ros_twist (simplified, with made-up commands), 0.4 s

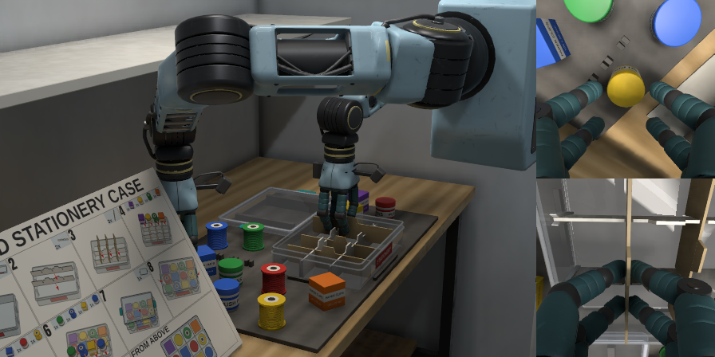R 371 -76 55, -1 0 -100, -14 99 1, 0, tips 19 -5 130, 19 8 130, -19 7 130, -19 -6 130. L 479 274 96, 0 0 -100, -73 69 0, 39, tips 19 28 131, 19 -27 131, -19 -28 131, -19 27 131. Base. Camera -291 1129 580, 54 -79 -30, -83 -56 -1

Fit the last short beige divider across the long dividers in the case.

right_twist: {linear: {x: -0.001, y: 0.001, z: -0.039}, angular: {x: 0.00, y: 0.00, z: 0.00}}
right_gripper: {position: 0.000}
right_thumb: {thumb_x: 0.000, thumb_y: -0.020, thumb_z: 0.010}
right_index: {index_x: 0.000, index_y: 0.031, index_z: 0.017}
right_middle: {middle_x: 0.000, middle_y: 0.032, middle_z: 0.018}
right_ring: {ring_x: 0.000, ring_y: -0.028, ring_z: 0.017}
left_twist: {linear: {x: 0.000, y: 0.000, z: 0.000}, angular: {x: 0.00, y: 0.00, z: 0.00}}
left_gripper: {position: 0.039}
left_thumb: {thumb_x: 0.000, thumb_y: 0.000, thumb_z: 0.000}
left_index: {index_x: 0.000, index_y: 0.000, index_z: 0.000}
left_middle: {middle_x: 0.000, middle_y: 0.000, middle_z: 0.000}
left_ring: {ring_x: 0.000, ring_y: 0.000, ring_z: 0.000}
cmd_vel: {linear: {x: 0.000, y: 0.000}, angular: {z: 0.000}}
